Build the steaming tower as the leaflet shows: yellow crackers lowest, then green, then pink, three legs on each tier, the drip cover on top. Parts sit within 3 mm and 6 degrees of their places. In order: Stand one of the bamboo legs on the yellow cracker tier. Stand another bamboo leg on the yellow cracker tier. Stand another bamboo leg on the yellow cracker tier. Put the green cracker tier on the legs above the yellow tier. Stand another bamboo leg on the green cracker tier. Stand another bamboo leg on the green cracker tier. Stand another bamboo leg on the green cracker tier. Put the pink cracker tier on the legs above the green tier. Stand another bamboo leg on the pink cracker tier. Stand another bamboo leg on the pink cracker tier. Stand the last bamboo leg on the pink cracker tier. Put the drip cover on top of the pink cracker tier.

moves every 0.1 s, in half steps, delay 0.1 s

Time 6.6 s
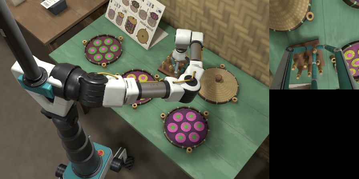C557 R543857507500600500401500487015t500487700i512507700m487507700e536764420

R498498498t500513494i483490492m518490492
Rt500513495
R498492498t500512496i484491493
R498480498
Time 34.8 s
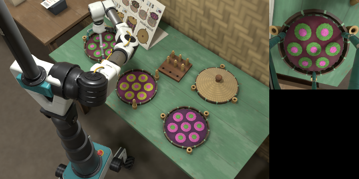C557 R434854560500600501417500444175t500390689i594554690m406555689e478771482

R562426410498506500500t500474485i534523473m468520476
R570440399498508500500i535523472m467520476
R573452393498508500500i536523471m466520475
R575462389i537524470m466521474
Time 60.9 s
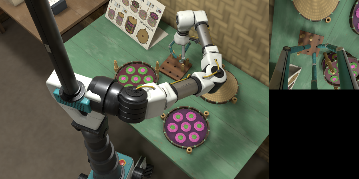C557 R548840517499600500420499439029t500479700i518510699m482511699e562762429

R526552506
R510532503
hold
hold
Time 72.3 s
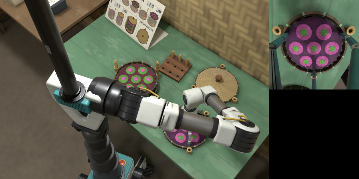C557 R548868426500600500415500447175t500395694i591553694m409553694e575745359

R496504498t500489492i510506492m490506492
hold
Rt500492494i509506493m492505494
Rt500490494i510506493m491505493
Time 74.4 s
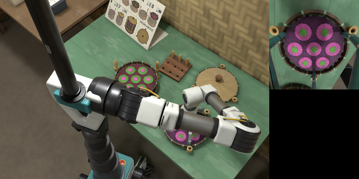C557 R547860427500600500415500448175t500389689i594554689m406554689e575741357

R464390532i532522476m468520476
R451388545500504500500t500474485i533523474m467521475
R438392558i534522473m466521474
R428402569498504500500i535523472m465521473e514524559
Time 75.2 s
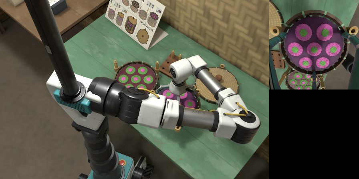C557 R530832445500600500412500452175t500391689i594555690m405555689e577747374

R404450592i538523469
R402458594500504500500
R402464596i538522470
R400470594500504500500
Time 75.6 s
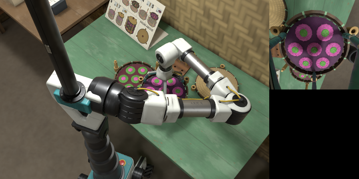C557 R515824460500600499412500453175t500391689i594556689m405555689e574756399

R400478594i539522470
R398484597500504500500e442524636
R400492596
R402496594i539522470
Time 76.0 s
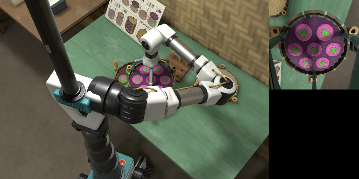C557 R498821478500600499410499455175t500391689i594556689m405555689e565761423

R409504584502502500500i539521470
R422510571
R441518554
R462524532m462521470
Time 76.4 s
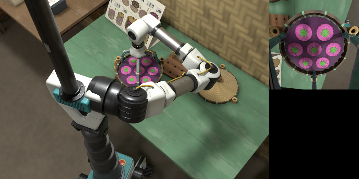C557 R486823489500600499410500456175t500391689i594555689m405555689e555764438

R479520517
R490512507
Ri539521470
hold
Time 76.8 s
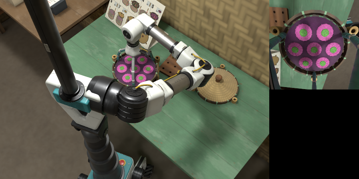C557 R483826493500600500410500456175t500390689i594555689m405555689e552766440

hold
R496498498
R496500498
R498504498i539521470
R498508498
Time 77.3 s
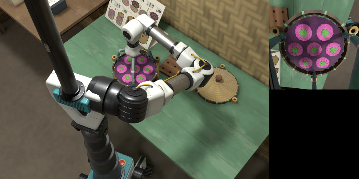C557 R483827493500600500410500456175t500390689i594555689m406555689e552766440

R498510498m461521470
R498510500
R498510500
R498510500
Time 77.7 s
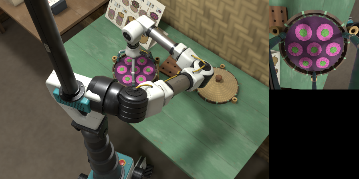C557 R483829493500600500410500456175t500390689i594555689m406555689e552767439

R498512498
R498512498m461520470
R496510498
R496506498
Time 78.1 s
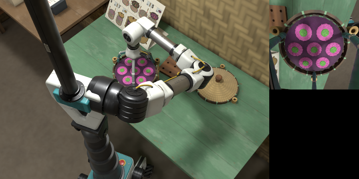C557 R483831493500600500410500456175t500390689i594555689m405555689e552768439

Ri539521470
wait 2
R498498498t500494499i512506495m488506495
R498496498t500498501i500500504m500499504
R498490498t500500502i498499505m502498505
R498482498t500504503i499499502m501499502
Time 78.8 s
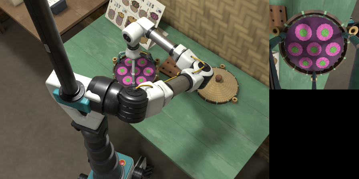C557 R483831493500600500410500456175t500390691i594554692m406554691e552768439

R500464500t500510507i495497504m505497504
R504442506500498498500t500512507i492495505m508496505
R521426521500496498500t500512505i489494506m511494506
R541420542500492500500t500512502i489494504m511494504
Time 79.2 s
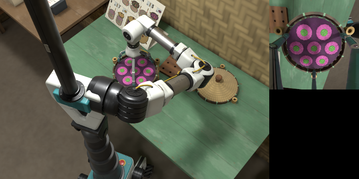C557 R483825493500600500410500456175t500401698i588550697m412551697e553764440

R566432562500492500500t500510501i491495502m509495502
R585448577500490500500t500511500i491495500m509495500
R598472588500490500500t500512500i490494500m511494500
R600490592500490500500t500512500i491494500m510494500
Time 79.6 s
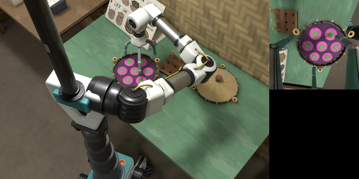C557 R494815503500600500412500452158t500416699i574543700m425543699e555758441

R602506594502490500500t500512500i490494500m511494500
R600518592502490498500t500512500i490494500m511494500
R600530590502490498500t500512500i490495500m511494500
R598540590502490498500t500512500i490494500m511494500
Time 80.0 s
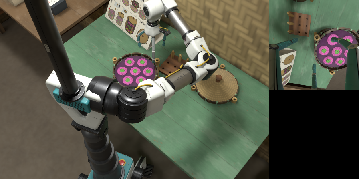C557 R511816518500600499415499447126t500433699i561535700m440535699e555755443

R596552588502492498500t500512500i490494500m511494500
R591560584502492498500t500512500i490494500m511494500
R585572579502492498500t500512500i490494500m511494500
R579582571504490498500t500512500i490494500m510494500
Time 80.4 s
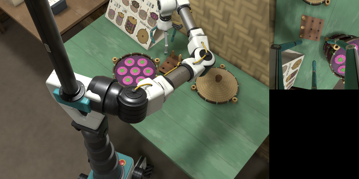C557 R528826534499600498418499442092t500450699i547527700m455526699e550755448

R564590558t500512500i490494500m510494500
R549592541t500512500i489494500m510494500
R528578524502498498500t500512500i489494500m510494500
R513560513t500512500i489494500m510494500
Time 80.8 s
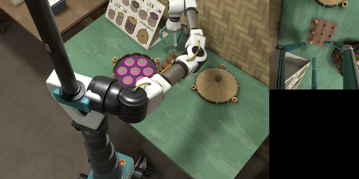C557 R538841542500600499420499439061t500466700i534519700m468519699e543758453

R504534506t500512500i489494500m510494500
Rt500505500i489494500m510494500
R498504498502500500500t500505500i491495500m504497500
Ri495497500m504497500
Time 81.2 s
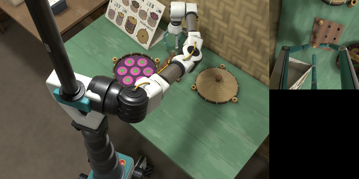C557 R538846543500600499421500439035t500477699i521512700m479512699e541760454

Rt500506498i495497498m506497498
Rt500515496i483490494m519489494
R498504498t500502500i497498500m502499500
R498516498t500494502i505503502m495503502
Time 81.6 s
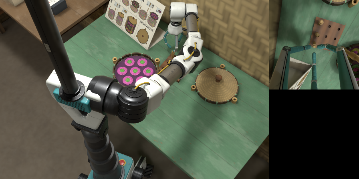C557 R538846543500600500421500439008t500489697i508505696m492505696e541760454

R498534496
R498548498t500496501i505503501
R498552498t500504500i496498500m503498500
R498546498i496498500
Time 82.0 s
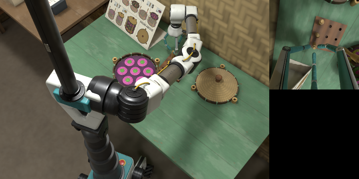C557 R539853543500600500421500439028t500480700i517510699m483510699e539763454

R496532498t500505500i496498500
Rt500505500i496498500m503498500
R498504498t500505500i496498500m503498500
Rt500505500i496498500m503498501
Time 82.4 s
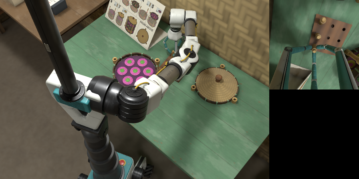C557 R538857543500600500421500439017t500486699i513507699m486508699e538764455

Rt500502499i497498499m502499499
Rt500506497i491494496m509495496
Rt500511495i485491493m515492493
Rt500513495i483490492m517491493
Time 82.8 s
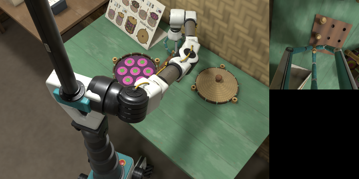C557 R539857543500600500421500439013t500488699i511507699m488507699e538764455

Ri483491493
R496486498
R496472498
R496452496i484490493
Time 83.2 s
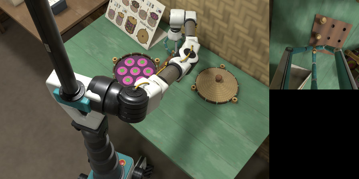C557 R538856543500600500421500439013t500489698i511507699m488507699e538764455

R492434495
R475412490
R457394485
R436386476
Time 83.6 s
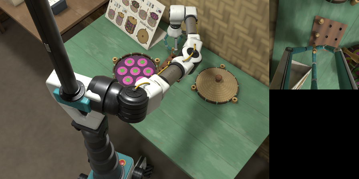C557 R537846542500600500421500439013t500489698i511507699m488507699e543760452

R418386467
R403396460
R393404459
R385416455
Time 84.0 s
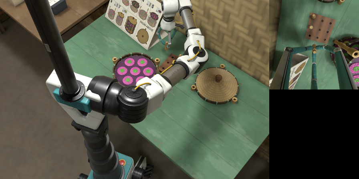C557 R524829537500600501421501439013t500489698i511507699m488507699e547755450

R379424454
R375432452
R373438450
R371444450
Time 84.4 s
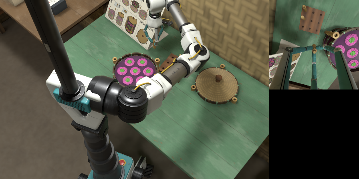C557 R505817530500600501421501439013t500489698i511507699m488507699e546753452

R369450450
R366456448e466488532
R364464448t500511497i483491493m517492493e462480536
R362472447e456478539
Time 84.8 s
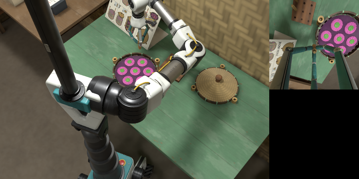C557 R482808522500600501421501439013t500489698i511507699m488507699e541751457

R364482446e452470541
R373494450e452478537
R389510455
R420522469
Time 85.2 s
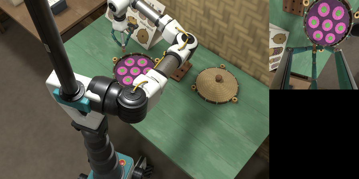C557 R464807515501600500421501439013t500489699i511507699m488507698e533747464

R449530479
R475524490
hold
hold
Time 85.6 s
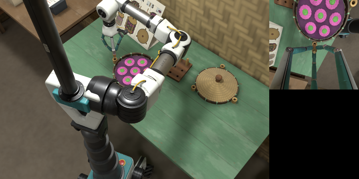C557 R455811512500600500421500439013t500489699i511507699m488507698e530749465

hold
hold
R498500500
R498504498
R498508498
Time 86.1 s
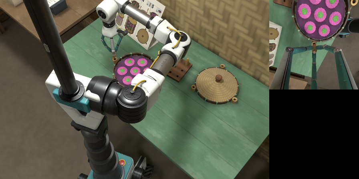C557 R455812512500600500421500439013t500489699i511507699m488507698e530750465

R498510498
R498510498
R498512498
R498512498
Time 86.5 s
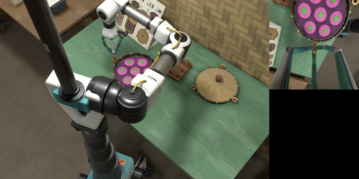C557 R455814511500600500421500439013t500489699i511507699m488507698e530750465

R498512498
R498510500
R496510500
R496510500
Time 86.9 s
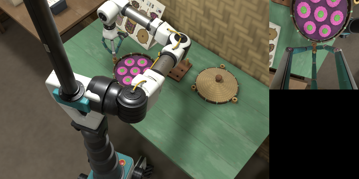C557 R455816512500600500421500439013t500489699i511507699m488507698e530751464

R496512498
hold
R498506498m518493493
hold
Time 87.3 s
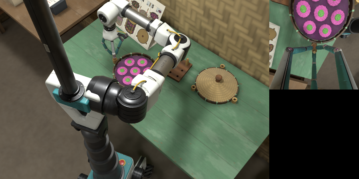C557 R455817512500600500421500439013t500489699i511507699m488507698e530752464

hold
R498498498t500505498i491495497m509496497
R498496498t500499500i500500501m500499500
R498492498i501500500m499500500
R498490500t500499500i501501500m499501500
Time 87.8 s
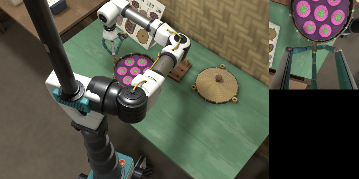C557 R455817511500600500421500439016t500487699i512508700m486507699e530752464

R498486500t500498500i501501499m499501500
R498480500t500497500i502501500m498501500
R498464498t500494500i504502500m496503500
R500446498t500494500i504502500m496502500
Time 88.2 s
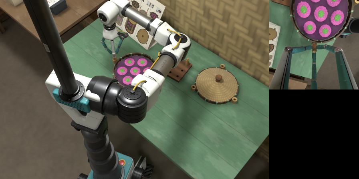C557 R455815512500600500421500439020t500485699i514509699m485509699e530751465

R512434503i503502500m498501500
R533434508i502501500
R565452516
R592476522
